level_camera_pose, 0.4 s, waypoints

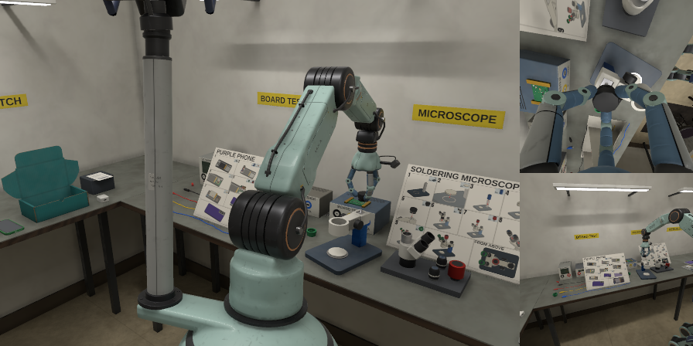R 338 481 1240, 1 100 0, -83 1 -56, 33, tips 0 -24 146, 20 12 146, -23 13 146. Base. Camera 686, 0 31 95, 100 1 0
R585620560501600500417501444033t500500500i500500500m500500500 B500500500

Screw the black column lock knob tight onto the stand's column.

R585624561501600500419501442018t499520490i478487488m527483484
